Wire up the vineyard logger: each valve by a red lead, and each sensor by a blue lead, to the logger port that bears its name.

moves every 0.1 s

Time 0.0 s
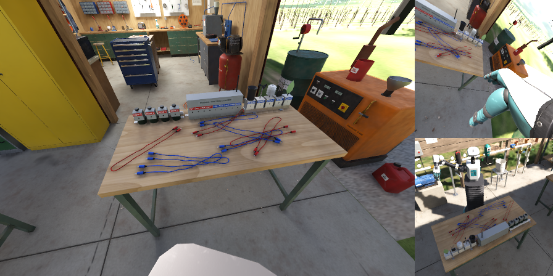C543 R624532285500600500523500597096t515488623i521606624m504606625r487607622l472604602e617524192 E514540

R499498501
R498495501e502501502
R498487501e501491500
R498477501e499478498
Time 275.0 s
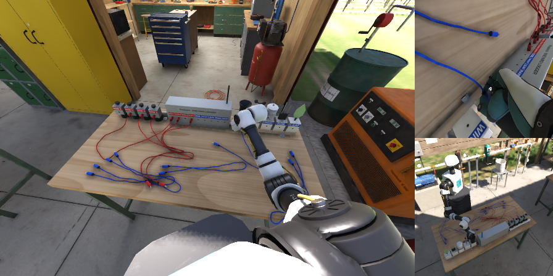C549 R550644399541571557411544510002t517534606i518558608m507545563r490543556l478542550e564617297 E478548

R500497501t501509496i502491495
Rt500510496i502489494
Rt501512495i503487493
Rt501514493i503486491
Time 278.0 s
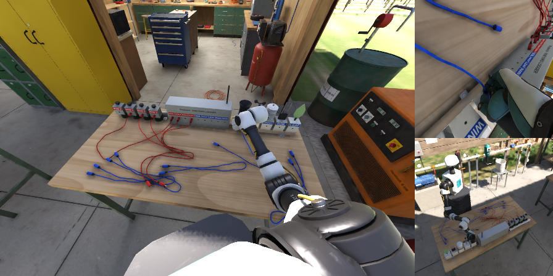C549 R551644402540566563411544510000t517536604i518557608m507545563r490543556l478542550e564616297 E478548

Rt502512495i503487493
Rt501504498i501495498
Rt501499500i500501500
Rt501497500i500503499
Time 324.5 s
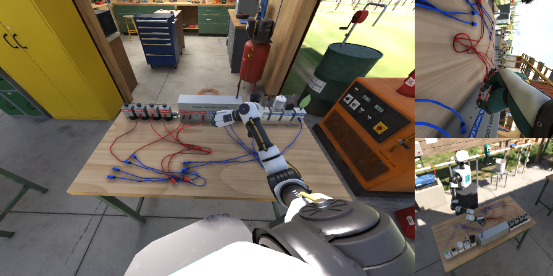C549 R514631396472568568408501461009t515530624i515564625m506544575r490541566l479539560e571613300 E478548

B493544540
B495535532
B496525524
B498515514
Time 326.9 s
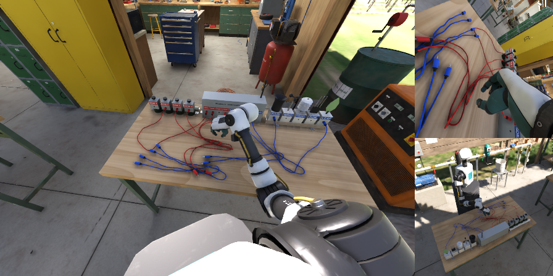C549 R516634375507598520406500534009t515530624i515564625m506544575r490541566l479539560e557621292 E478548

R502500484480528509500
R503501485481528511500
R503500486482527513500
R504501485483527515500
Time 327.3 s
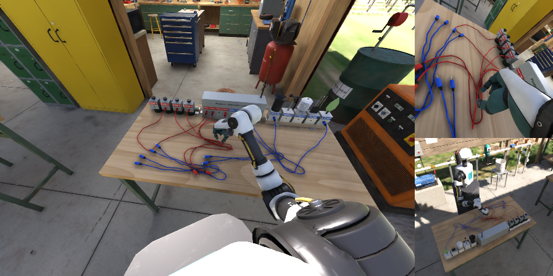C549 R517635368495600495425500566009t515530624i515564625m506544575r490541566l479539560e562621290 E478548

R504501485485527516500
R504502485486527517500
R503502486488527518500
R503503485489528519500
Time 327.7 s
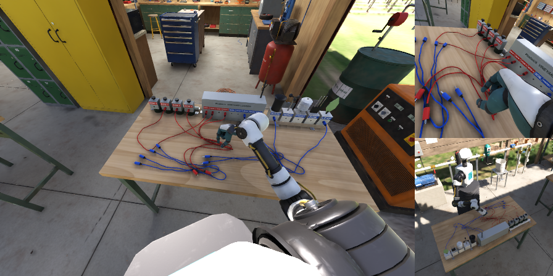C549 R517636363469594484452500588009t515530624i515564625m506544575r490541566l479539560e575620283 E478548

R502505486491528520500
R501507486493527521500
R500510487496524520500
R497513489498519515500
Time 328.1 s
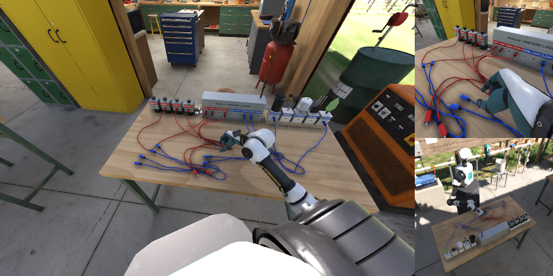C549 R517639358441581491485500599009t515530624i515564625m506544575r490541566l479539560e586618270 E478548

R494516492499512510500
R493512496499506505500
hold
hold
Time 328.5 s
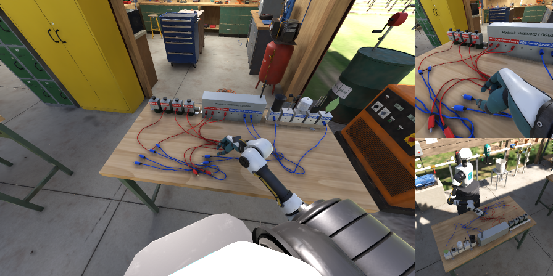C549 R515643357436576495493500600009t515530624i515564625m506544575r490541566l479539560e583621263 E478548

R500499500
hold
R494502499500501500500
R483509499
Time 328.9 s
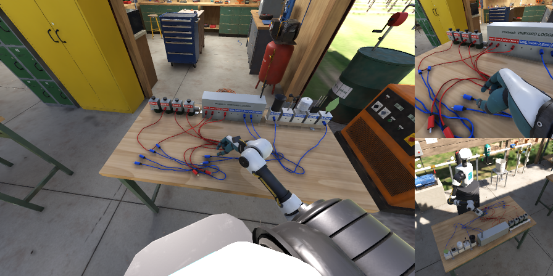C549 R514643357436576496493500600009t515530624i515564625m506544575r490541566l479539560e582621263 E478548

R473515500500502500500
R469517500500502499500
R474516499500502499500
R484515499
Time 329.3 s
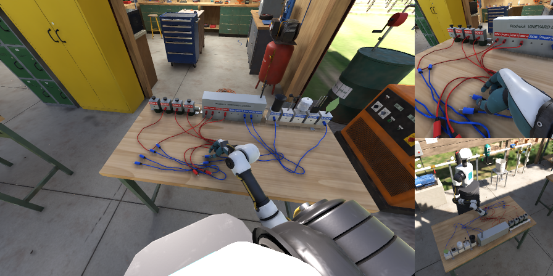C549 R505650357436577497496500600009t515530624i515564625m506544575r490541566l479539560e563630259 E478548

R494514499
R499509500
R499505500t500506500i500495500
hold
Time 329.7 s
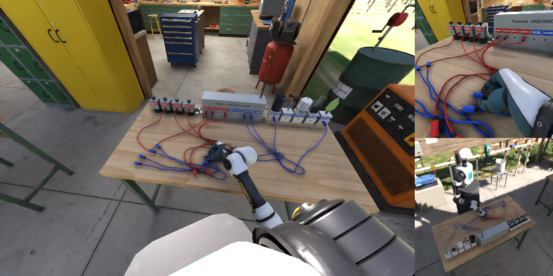C549 R504653357436577497496500600006t516531625i515562626m506544574r490541566l479539560e560631258 E478548

Rt499506500i500495500
R499500500t499506500i501494500
Rt499504499i501496499
Rt500510496i502490496m500500498r500500498l500500498
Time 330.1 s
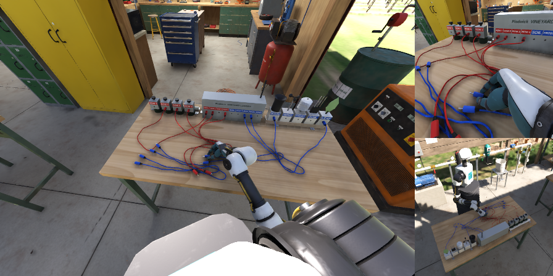C549 R504653357436577497496500600002t516534625i516559626m506544574r490541566l479539560e560631258 E478548

Rt500516494i502485494m500500497r500500497l501500497
Rt500518493i502485494m500500497
Rm500500497r500500497l501501497
Ri503485494m500500497r500500497
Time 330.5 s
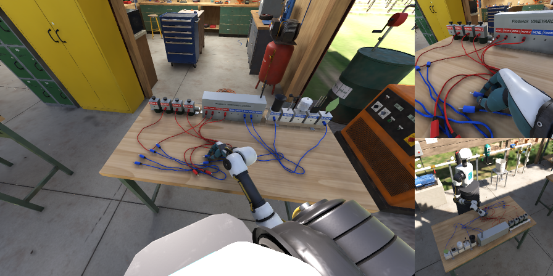C549 R504654357436577497496500600001t516535624i516558625m506544571r490541562l479540556e560631258 E478548

Rm500500497l500500498
R499498500m500500497r500500497l500500498
R499496500
R499491500t500514495i501487495m500500497r500501497l500501498
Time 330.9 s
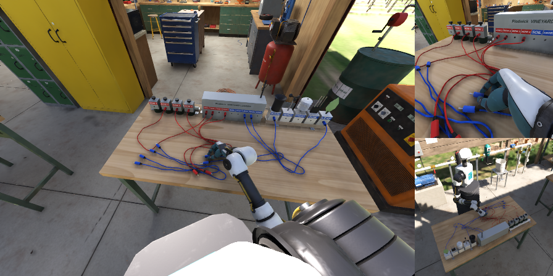C549 R504653357436577497496500600000t515536624i517558625m506544568r490540559l479540554e560631258 E478548

R502484501500501500500t501508497i500491497m500500497r500501497l500501498
R507477504500503500500t501507498i500493498m500500497
R515474509500508500500m500500497r499501499l500501499
R525475515500516500500m500500499
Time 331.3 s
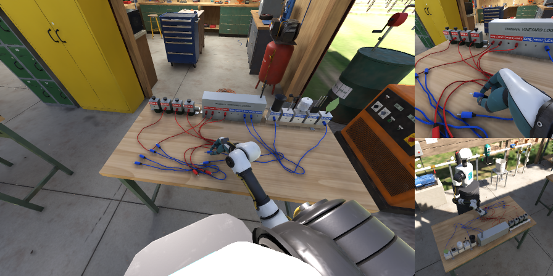C549 R508645359436577501503500600002t515535624i516559626m506545564r490542557l478541552e564630260 E478548

R533480520499523500500
R538484522499528500500
R539487523499529501500t502509497i502491497r500501500
R539489524499530501500t502511497i502489496m500500499r500501499
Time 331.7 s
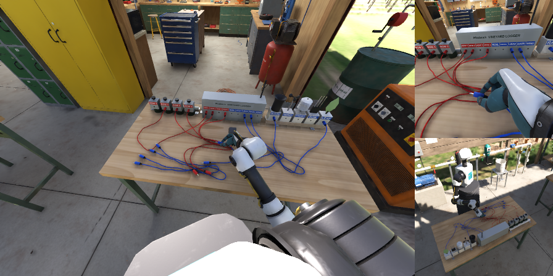C549 R523639369439576523537502593001t516535624i516558625m506545564r490542557l478542552e569628262 E478548

R540491525499530501500t502513496i502488495
R540493525499531500500t502514496i502486495
R540494525498532500500t502516495i502485495l500500499
R540495525499532501500t502517494i503485494
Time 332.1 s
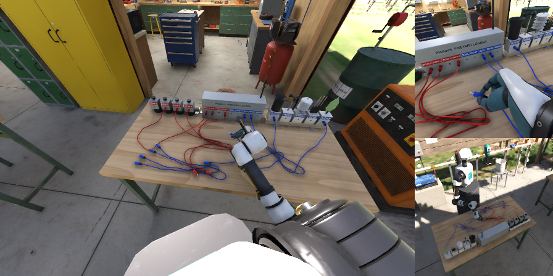C549 R539637379452576544571504570001t516536624i516558625m506544563r490543556l478542551e569627267 E478548

R540496526499532501500i503484494
R541498526499532501500
R541499527499532501500
R541500527499532501500
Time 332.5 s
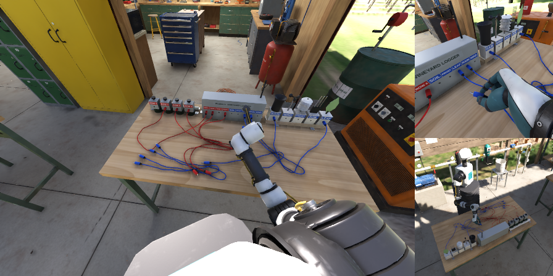C549 R555637390472576559593507536000t517536624i517558625m506544563r490543556l478542551e565626278 E478548

R541501528500532501500
R539503529500531501500
R536505530500527501500
R531505531500523501500
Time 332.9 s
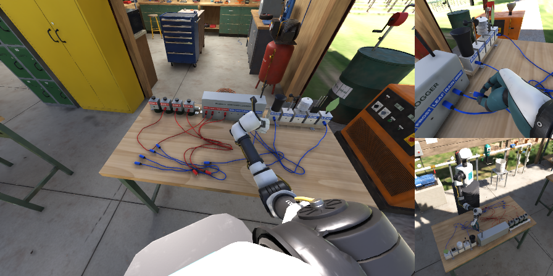C549 R571638402494576565600509498000t517536624i517558625m506544563r490543556l478542551e559621292 E478548

R524505529500516500500
R515504526
R508502519499503500500
R503500509
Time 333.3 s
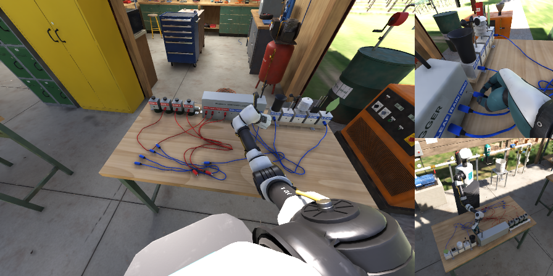C549 R577640411501576565599509487000t517536624i517558625m506544563r490543556l478542551e554614303 E478548

R500498502500500500500t502513496i502487495m500501499
Rt501508497i500491497
Rt501507498i500493498
Rm500500501l501500501
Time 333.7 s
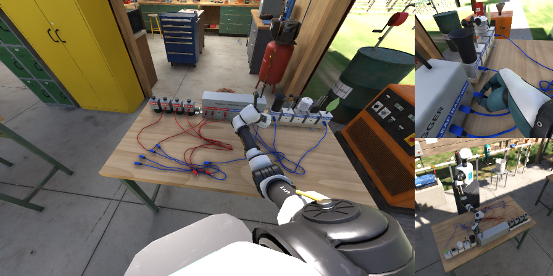C549 R577640412501576565599509487002t517535624i516558626m506545562r490543556l478542551e554614304 E478548

Rr500500501
R499498500499500500500
R499497502497501500500
R499497503
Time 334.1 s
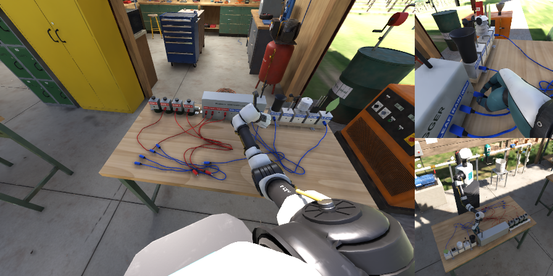C549 R577640413502577563599509487002t517535624i516559626m506545563r490543557l478542552e553613305 E478548

R499497504
R500498504
R500497505
R500498503
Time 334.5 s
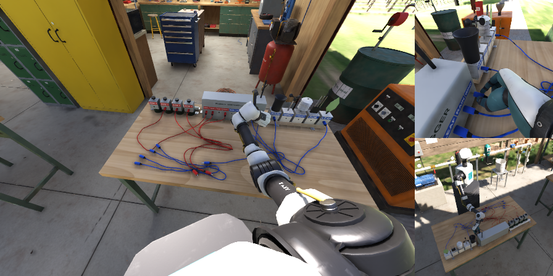C549 R577640415502578563599508486002t516535624i516559626m506545563r490543557l478542552e552611307 E478548

hold
R499498500i501491497
Rt502509497i502490496
Rt502511497i502488496r500500499
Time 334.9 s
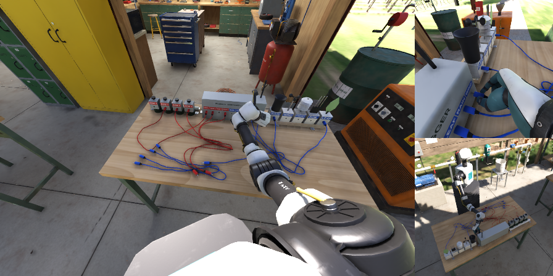C549 R577640415502578563599508486002t516535624i516558625m506545563r490543557l478542552e551611308 E478548

Rt502512496i502488496
R499498501t502514495i502487495l500500499
R499497503t502515495i503485494
R499497504t502516495i503484494m500500499
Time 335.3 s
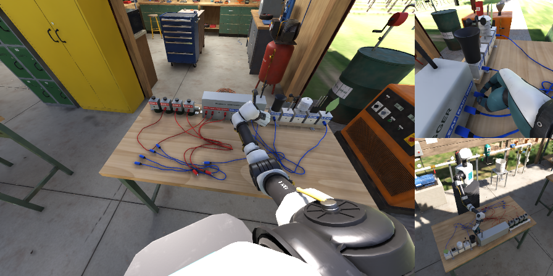C549 R577640416502578563599508486001t516536624i516558625m506545563r490543556l478542551e551610309 E478548

hold
hold
hold
R499498499
R499498498t502511496i502487495
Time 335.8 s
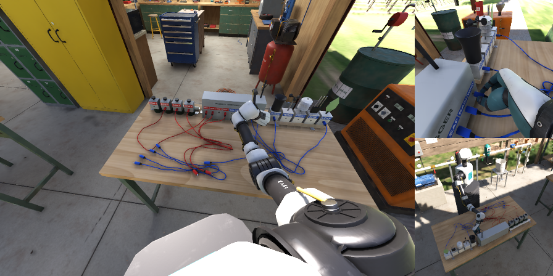C549 R577640416502578563599508486001t516536624i516558625m506545562r490543556l478542551e551610309 E478548

Rt500504499i500496499
Rt500499500i500501500
Rt500497500i500503500
R500498498t500496500i500504500
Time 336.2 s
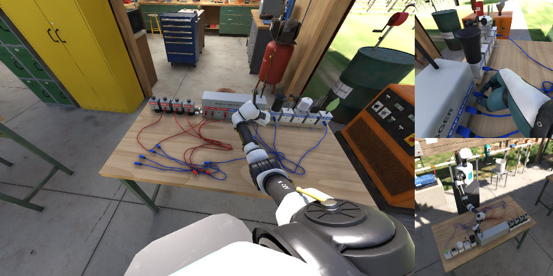C549 R577640416502578563599508486004t516534625i516560626m506545562r490543556l478542551e551610309 E478548

hold
Rt500497500m500500502r500499501l500499501
Rt499498500r500499504
R499498498501500500500m500499507l500499504
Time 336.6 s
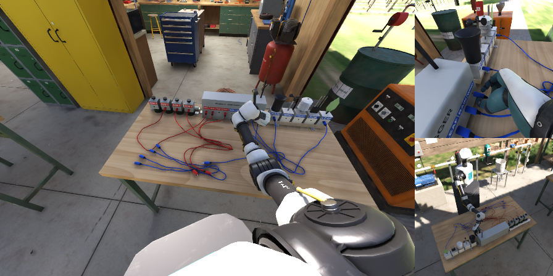C549 R577640416502578563599509486009t516531624i516563626m506545564r490542557l478541551e551610309 E478548

R499500495505500499500i499500500m500499508r500499507l501499503
R499501491511500499500m500499507l501499506
R499502488514500498500m500500502r500499505
R499501488514500498500m500500502r500500502l500500503
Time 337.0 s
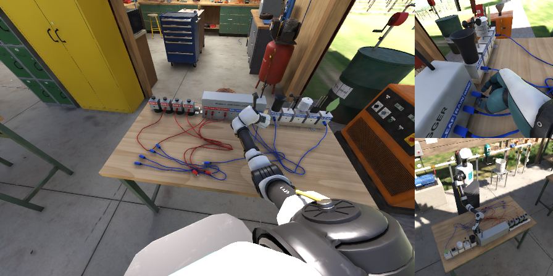C549 R577641413503570571599509487009t515530625i515564626m507544571r490541564l479539557e553615303 E478548

R499500492510501499500m500500502r500500502l500500502
Rr500500501
R499498499501500500500m500500502
hold
